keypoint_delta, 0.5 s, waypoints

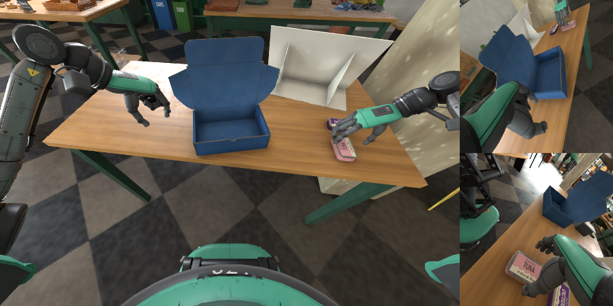R 419 404 341, -1 100 0, -99 -1 12, 85, tips 15 -3 124, 21 96 126, 4 97 125, -12 97 122, -28 98 106. L -207 291 331, 0 100 -1, -78 0 -62, 28, tips 15 -17 124, 15 -77 126, 6 -44 75, -10 -40 66, -21 -39 60. Base. Head 0 46. Camera 1264, 0 81 58, 100 0 0

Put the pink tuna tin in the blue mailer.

R502542502496500502504500498t500499500m500500500r500500500l500500500 L501500500495500498503500503t500501500i500500500m500500500r500500499l499500499 B500500500 E499500
